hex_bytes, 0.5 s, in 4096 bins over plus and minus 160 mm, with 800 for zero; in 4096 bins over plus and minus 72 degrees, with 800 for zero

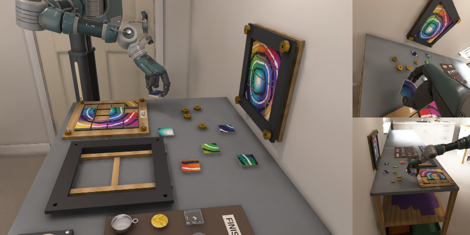R -61 373 936, 7 100 -3, 83 -8 -55, 44, tips 15 14 124, 23 73 125, 6 73 125, -10 43 56, -22 42 51. Base. Camera 452, 1 46 89, 100 -2 0

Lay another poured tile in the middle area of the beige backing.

3695B47D17C07CEA44B3F800800800800800800800800800800800800800800800800800800
